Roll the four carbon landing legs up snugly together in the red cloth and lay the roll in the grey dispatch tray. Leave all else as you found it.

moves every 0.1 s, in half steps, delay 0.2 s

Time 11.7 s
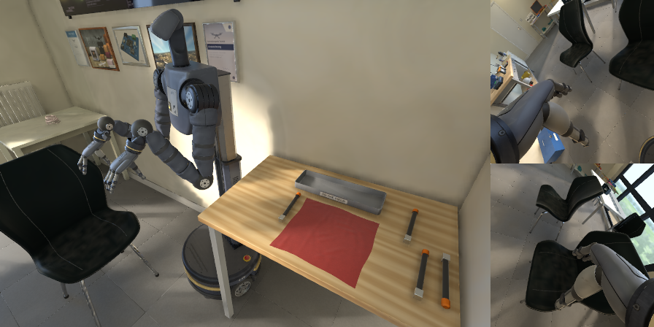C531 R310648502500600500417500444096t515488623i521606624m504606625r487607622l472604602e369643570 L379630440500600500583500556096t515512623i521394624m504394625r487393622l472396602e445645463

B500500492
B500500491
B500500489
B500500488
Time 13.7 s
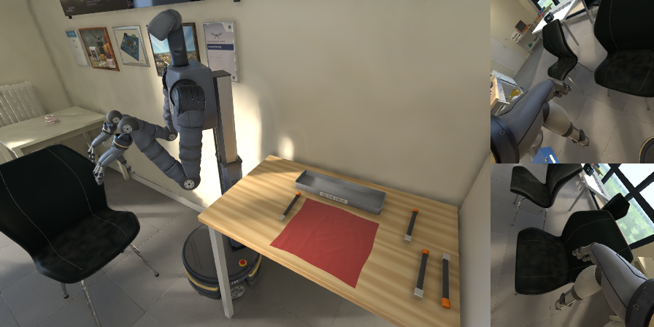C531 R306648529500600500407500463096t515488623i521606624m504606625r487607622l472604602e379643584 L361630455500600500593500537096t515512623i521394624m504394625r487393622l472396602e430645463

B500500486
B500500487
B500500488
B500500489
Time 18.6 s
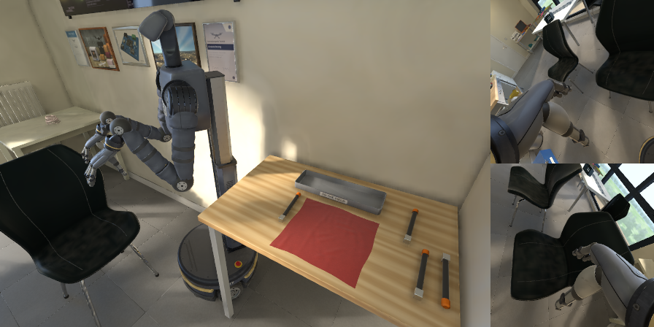C531 R299648525500600500408500462096t515488623i521606624m504606625r487607622l472604602e371643581 L355630451500600500592500538096t515512623i521394624m504394625r487393622l472396602e425645461

hold
hold
hold
hold
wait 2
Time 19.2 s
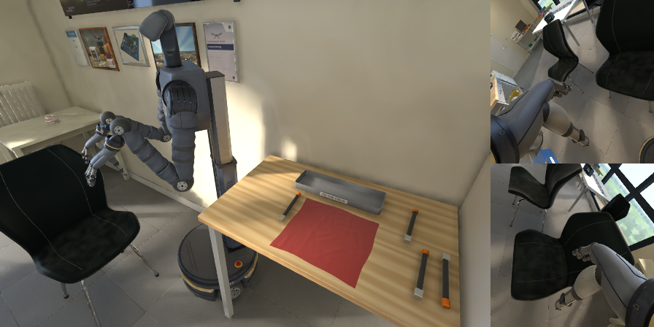C531 R299648525500600500408500461096t515488623i521606624m504606625r487607622l472604602e371643581 L356630451500600500592500539096t515512623i521394624m504394625r487393622l472396602e425645461

hold
hold
R499500503 L498500501
hold
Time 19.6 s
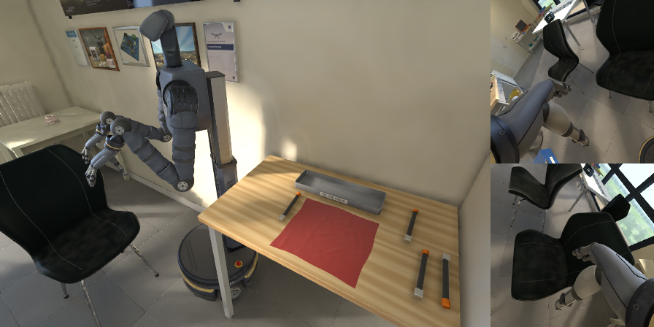C531 R299648525500600500408500461096t515488623i521606624m504606625r487607622l472604602e371643580 L356630451500600500592500539096t515512623i521394624m504394625r487393622l472396602e425645461

R500490500e488496508
R502476499e473490517
R500454500e460486509
R499436498e455484492 L502500499
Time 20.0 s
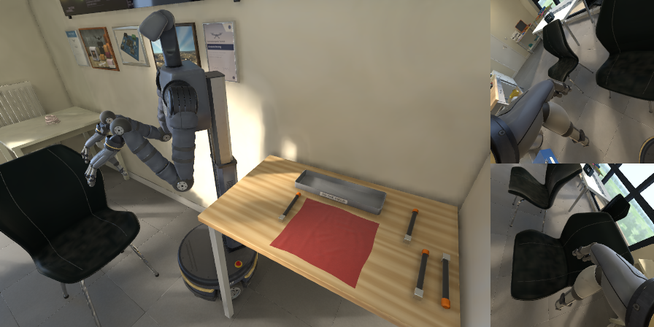C531 R299646525500600500408500461096t515488623i521606624m504606625r487607622l472604602e368642582 L355630451500600500592500539096t515512623i521394624m504394625r487393622l472396602e425645461

R501426497
R502424499
R500436500
R500452500
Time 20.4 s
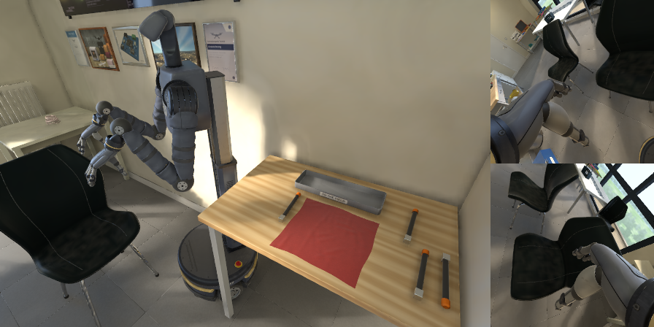C531 R299631525500600500408500462096t515488623i521606624m504606625r487607622l472604602e358638579 L356630451500600500592500539096t515512623i521394624m504394625r487393622l472396602e425645461

R500474500
R500490500
hold
hold
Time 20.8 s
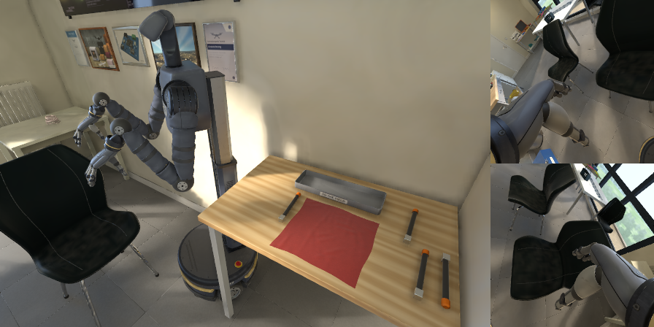C531 R299624525500600500408500461096t515488623i521606624m504606625r487607622l472604602e354636576 L356630451500600500592500539096t515512623i521394624m504394625r487393622l472396602e425645461

hold
B502500506
B506500520
B510500539
R498502495 L498502495 B514501557
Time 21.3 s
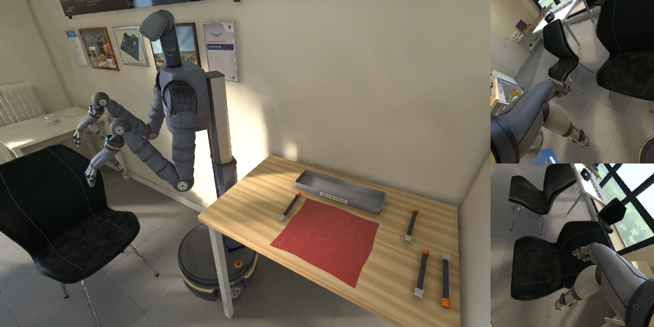C531 R299624522500600499408500460096t515488623i521606624m504606625r487607622l472604602e352636574 L356630450500600500592500540096t515512623i521394624m504394625r487393622l472396602e425645460

R499502492 L499502494 B516501568
B517501567
B516501561
B514501553
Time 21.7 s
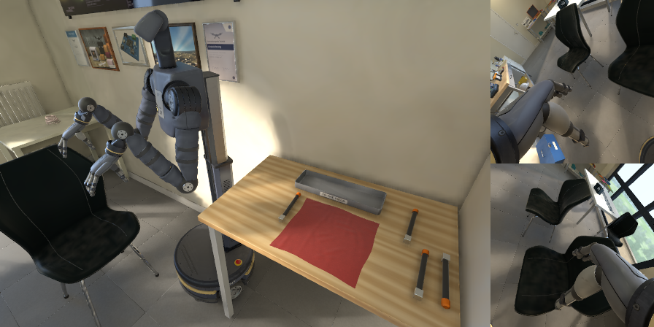C531 R296625494500600500417500444096t515488623i521606624m504606625r487607622l472604602e339636556 L366630433500600500583500556096t515512623i521394624m504394625r487393622l472396602e432645457

B510501539
B506501521
R499498503
R501498506 L500498504 B503501501
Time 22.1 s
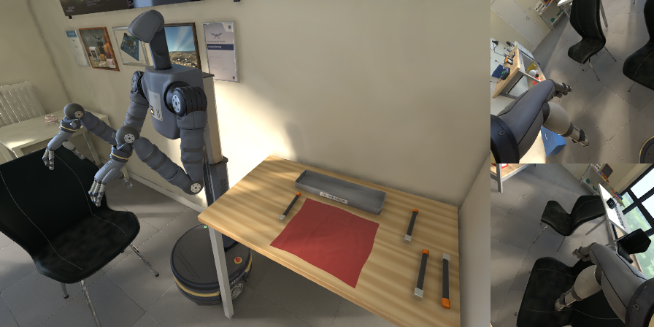C531 R297625476500600500425500434096t515488623i521606624m504606625r487607622l472604602e332636542 L374630424500600500575500566096t515512623i521394624m504394625r487393622l472396602e437645456

B505501503
B508501505
B509501505
B508501505
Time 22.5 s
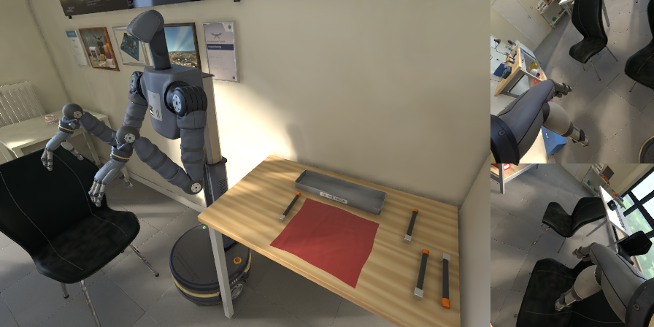C531 R296624474500600499425500433096t515488623i521606624m504606625r487607622l472604602e331636540 L374630423500600500575500567096t515512623i521394624m504394625r487393622l472396602e436645454

R500500500 B505501503
hold
L502498504
hold
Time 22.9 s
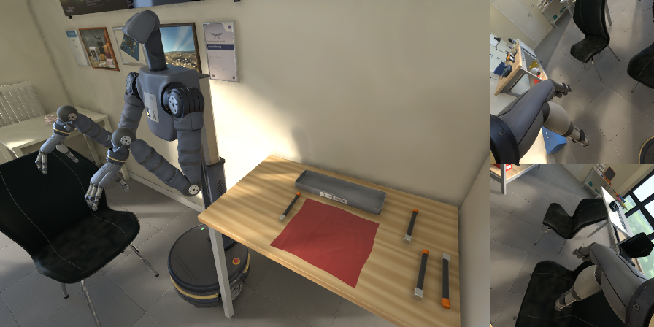C531 R295625471500600500426500433096t515488623i521606624m504606625r487607622l472604602e329636538 L372630420500600500574500567096t515512623i521394624m504394625r487393622l472396602e435645453

hold
hold
B500500500
hold
